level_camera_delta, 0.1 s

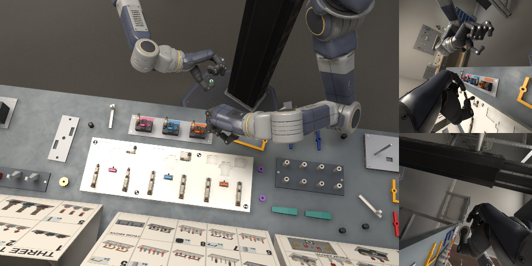R 84 913 509, 70 47 -53, 62 -4 78, 19, tips 16 23 107, 17 71 108, 6 44 74, -10 40 66, -21 39 60. L 64 881 336, -36 91 -19, 69 12 -72, 12, tips 17 -28 107, 18 -65 108, 6 -45 63, -10 -43 56, -22 -42 51. Base. Camera 1006, 2 93 36, 100 -2 0

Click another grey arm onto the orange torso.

R500500500500500500501t500500500i500500500m500500499r500501499l500500500 L497496507492513509488t500493497i501508496m500501501r500500500l501500501 B500500500
